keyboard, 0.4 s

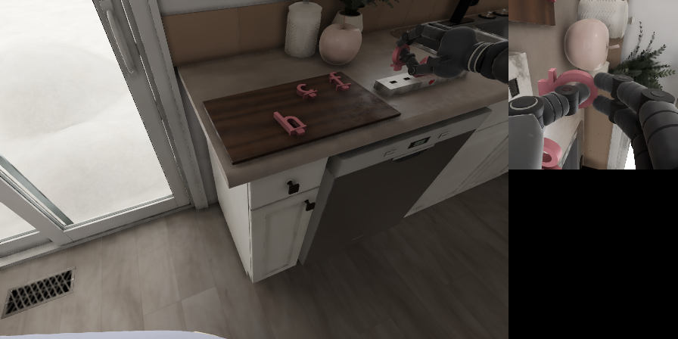R 431 270 723, -36 21 91, -7 -98 20, 3, tips 0 -15 176, 15 10 178, -15 10 178. Base. Head 22 47. Camera 402, 0 73 68, 100 1 0

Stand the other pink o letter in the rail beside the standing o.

> d52 f26 w8 i9 q1 j2 x2
